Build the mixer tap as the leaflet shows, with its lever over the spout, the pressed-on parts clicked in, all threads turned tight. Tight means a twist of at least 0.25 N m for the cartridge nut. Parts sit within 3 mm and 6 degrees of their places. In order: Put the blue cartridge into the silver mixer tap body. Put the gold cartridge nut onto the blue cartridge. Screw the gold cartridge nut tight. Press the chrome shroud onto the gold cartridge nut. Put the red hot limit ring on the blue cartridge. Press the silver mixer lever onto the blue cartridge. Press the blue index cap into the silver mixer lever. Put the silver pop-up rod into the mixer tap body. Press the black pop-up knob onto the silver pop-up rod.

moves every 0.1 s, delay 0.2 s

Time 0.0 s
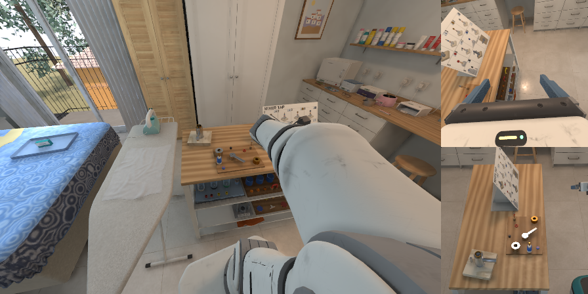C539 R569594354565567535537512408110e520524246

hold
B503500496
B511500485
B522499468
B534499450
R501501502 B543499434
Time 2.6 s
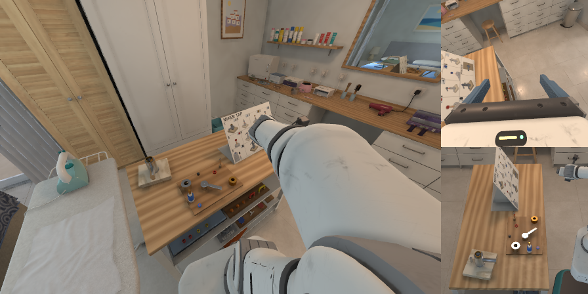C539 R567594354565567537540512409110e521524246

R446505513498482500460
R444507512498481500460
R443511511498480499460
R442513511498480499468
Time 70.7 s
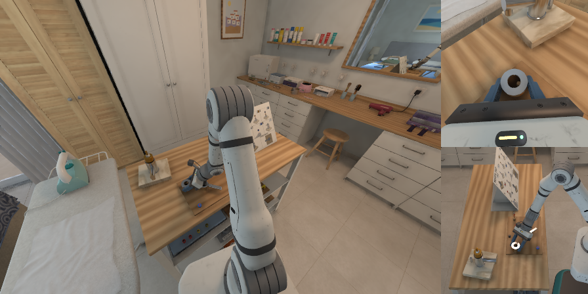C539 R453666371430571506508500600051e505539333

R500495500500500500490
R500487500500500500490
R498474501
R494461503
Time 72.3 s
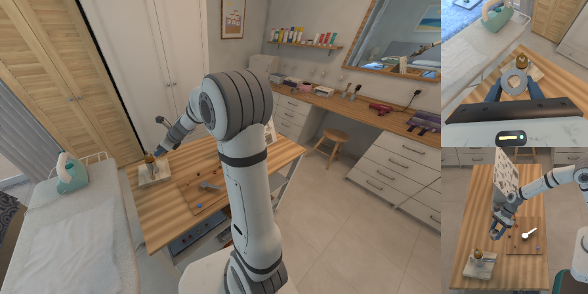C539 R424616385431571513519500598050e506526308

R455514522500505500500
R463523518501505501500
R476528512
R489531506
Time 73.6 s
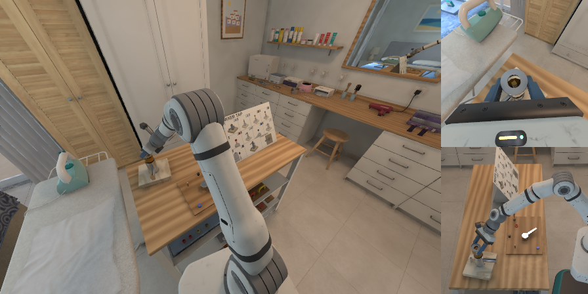C539 R401631396432570519527500596050e488539323

R502503499
R501505499
R501505499
R500503500
hold
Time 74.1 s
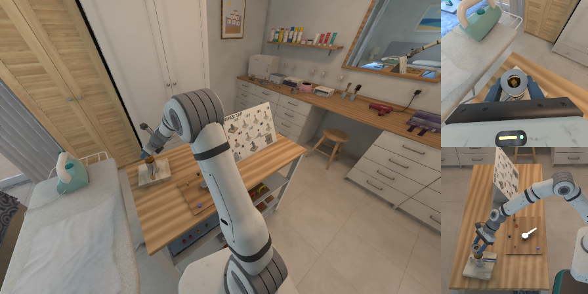C539 R401632396432571519528500596050e488539323

hold
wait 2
R500507500
R500514500
R500518500
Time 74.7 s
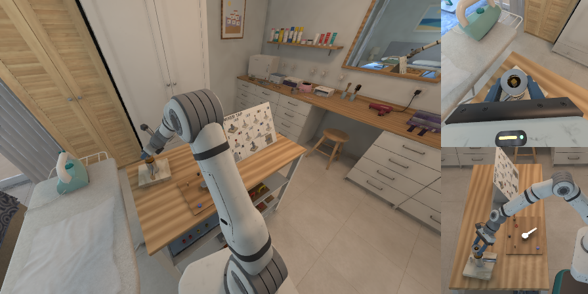C539 R401633396432571519528500596050e487539323

R500515500
R500514500500500499500
R500515500
R500515500499500498500
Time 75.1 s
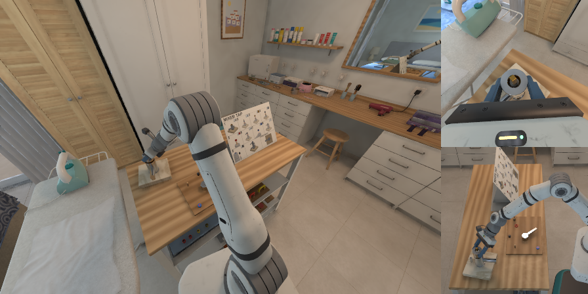C539 R401638396432571519528500596050e486541326

R499519500
hold
R499520501
hold
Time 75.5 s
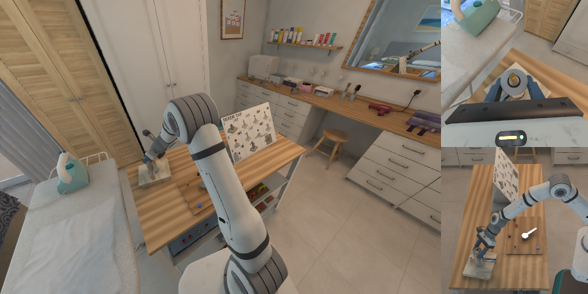C539 R400640397432571520528500596050e484543328

hold
R499514500
R500508500499500498500
R500502500499500499500
R500498500
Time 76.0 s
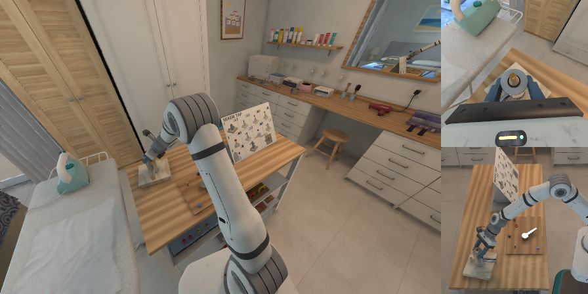C539 R401640397432571520528500596050e485542327

R500497500499500500500
hold
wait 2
R500497500499500500515
hold
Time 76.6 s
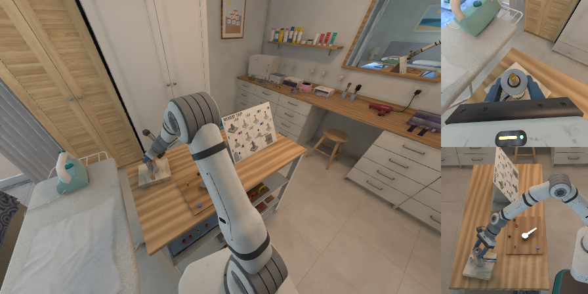C539 R401640396432571520528500596050e486542326

hold
hold
hold
hold
R500495500
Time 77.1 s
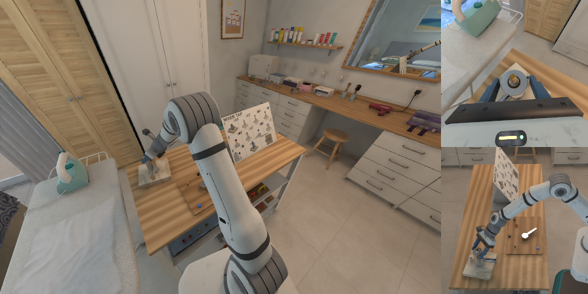C539 R401639396432571519528500596065e486542326

R500485500
R505472500
R513462499500501500500
R527466498501503500500
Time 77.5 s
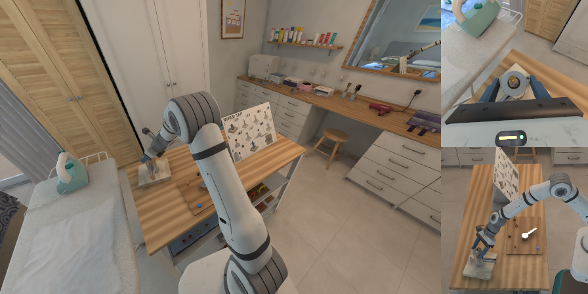C539 R401637396432571519528501596065e486541325

R544482496500504500500
R556497496500505500500
R561502497500505500500
R561505496500506500500
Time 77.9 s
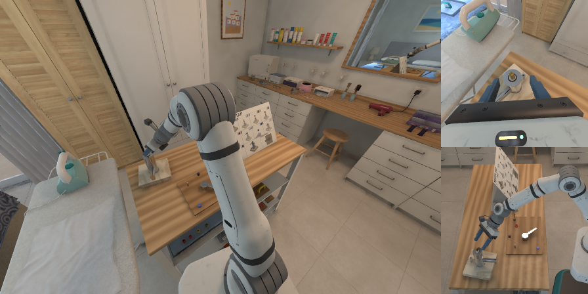C539 R411625395433571522531500595065e495534318

R560508496500506500500
R559512496500506500500
R559514497500505500500
R558517496500505500500
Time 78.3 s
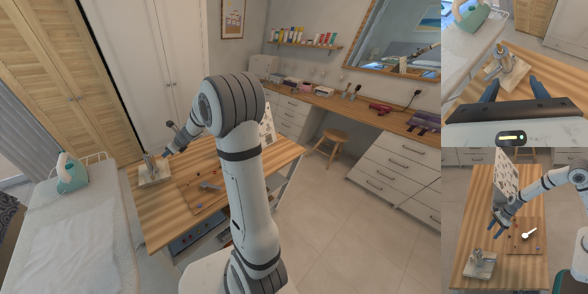C539 R435627394434570527539501592065e506528313

R558519497500505500500
R556522497500506500500
R556523496500506500500
R555525496500505499500
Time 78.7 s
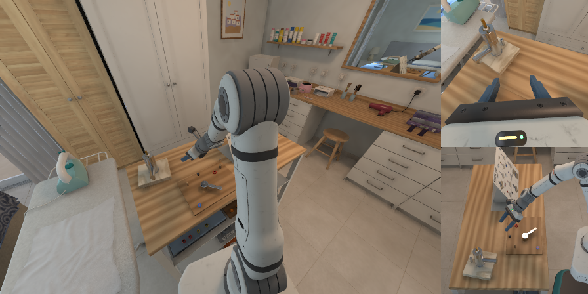C539 R459633393436570532545501589065e514526311

R555525496500505499500
R553526497500505500500
R551526497500505500500
R543523498500504500500
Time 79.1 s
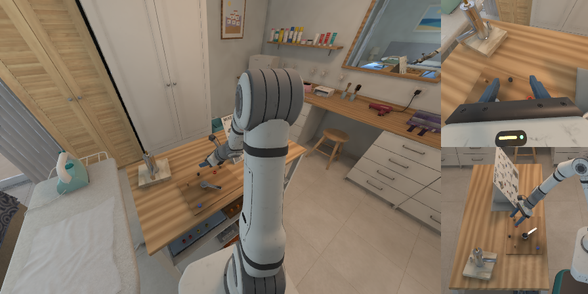C539 R484644391439570537552500585065e523528316

R531517498500503500500
R518510499500502500500
hold
hold
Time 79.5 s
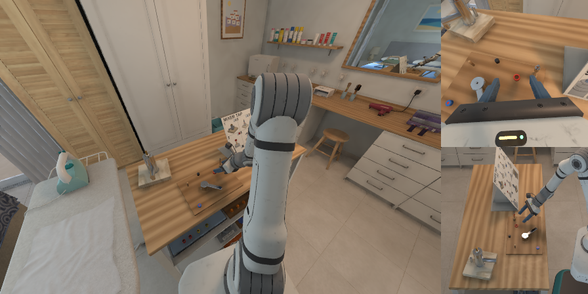C539 R498652391440569540556501583065e529530321

R500500500
hold
hold
hold
R494504504500500499469
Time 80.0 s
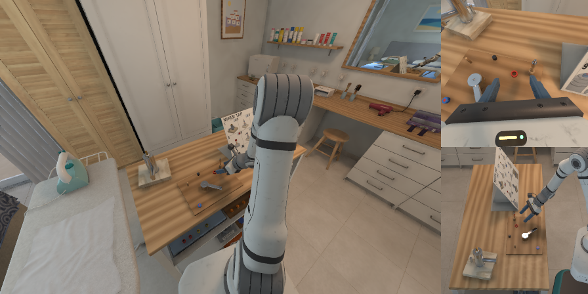C539 R501653391441569541557500582065e530531322

R487509508
R478516513
R475521516
R479525513
R487525508
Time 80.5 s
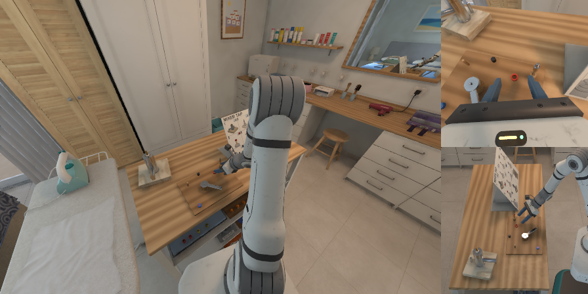C539 R495657394441570541557500582049e526535329

R495521502
R499515500
R500508500
hold
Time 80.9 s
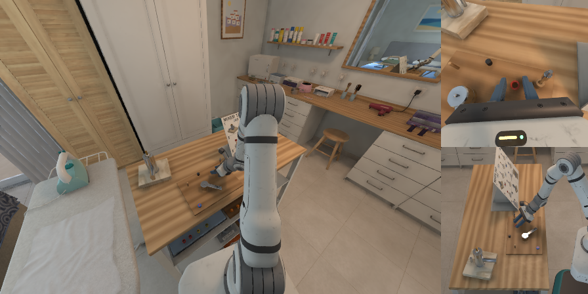C539 R490666397441570541557500582034e524540336

hold
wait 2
R500501500500500500466
hold
hold
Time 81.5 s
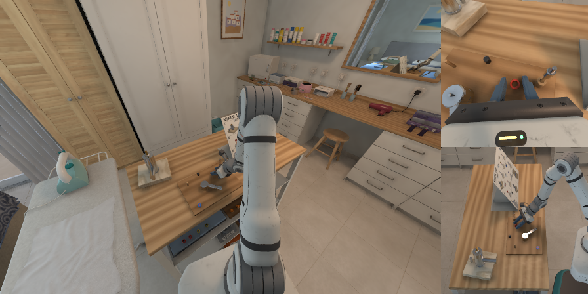C539 R490668397441570541557500582034e524541338

hold
hold
hold
R500495500
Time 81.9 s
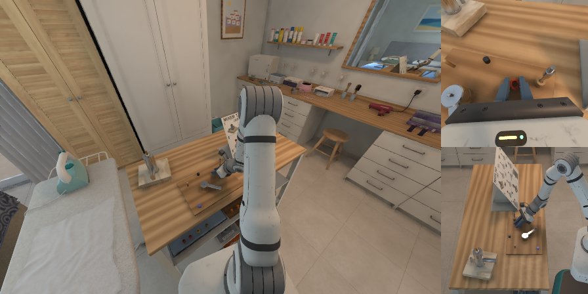C539 R490668397441570541557500582020e524541338

R500486500
R496472500
R487460500500499500500
R475454500500497500500
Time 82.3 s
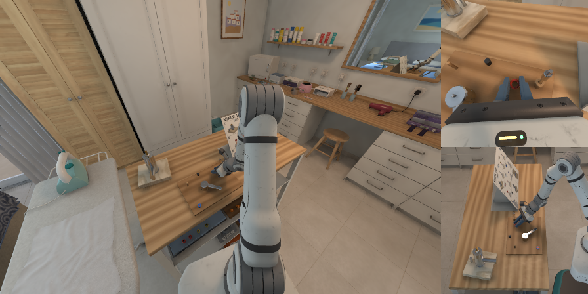C539 R490664397441570541557500582020e524540336

R463456500500496500500
R455459500500495500500
R452461500500495501500
R452462500500495501500
